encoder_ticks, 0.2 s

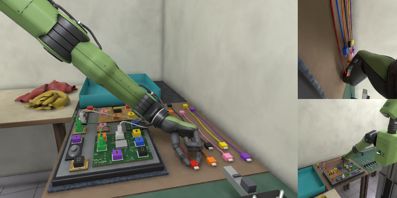R joints -14 47 27 -54 63, -38 -729 11, -78 -7 -62, 7 -100 2, 6, tips 14 32 124, 15 62 125, 7 44 69, -10 40 61. Torso joints 812. Base. Camera -485 -531 359, 93 -16 -32, -17 -99 -1
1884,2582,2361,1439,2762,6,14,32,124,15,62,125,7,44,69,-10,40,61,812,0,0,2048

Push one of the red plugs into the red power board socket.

1891,2583,2352,1439,2759,0,17,51,119,18,43,119,7,44,67,-10,40,59,812,0,0,2048
